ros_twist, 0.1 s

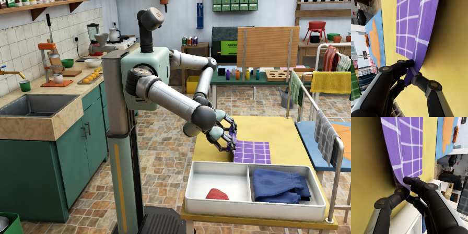R 482 -85 79, 77 -1 -64, 64 0 77, 0, tips 0 -8 146, 23 -4 145, 0 9 149, -23 -4 144. L 482 152 79, 76 0 -65, -65 0 -76, 0, tips 0 3 145, 23 1 145, 0 -12 150, -23 1 145. Base. Camera 504 -1614 869, -18 91 -37, 98 18 -4

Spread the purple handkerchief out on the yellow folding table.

right_twist: {linear: {x: -0.070, y: -0.009, z: -0.062}, angular: {x: 0.02, y: 0.11, z: 0.00}}
right_gripper: {position: 0.000}
right_thumb: {thumb_x: 0.000, thumb_y: 0.000, thumb_z: 0.000}
right_index: {index_x: 0.000, index_y: 0.000, index_z: 0.000}
right_middle: {middle_x: 0.000, middle_y: 0.000, middle_z: 0.000}
right_ring: {ring_x: 0.000, ring_y: 0.000, ring_z: 0.000}
left_twist: {linear: {x: -0.070, y: 0.001, z: -0.059}, angular: {x: 0.02, y: 0.09, z: 0.00}}
left_gripper: {position: 0.000}
left_thumb: {thumb_x: 0.000, thumb_y: 0.000, thumb_z: 0.000}
left_index: {index_x: 0.000, index_y: 0.000, index_z: 0.000}
left_middle: {middle_x: 0.000, middle_y: 0.000, middle_z: 0.000}
left_ring: {ring_x: 0.000, ring_y: 0.000, ring_z: 0.000}
cmd_vel: {linear: {x: 0.000, y: 0.000}, angular: {z: 0.00}}
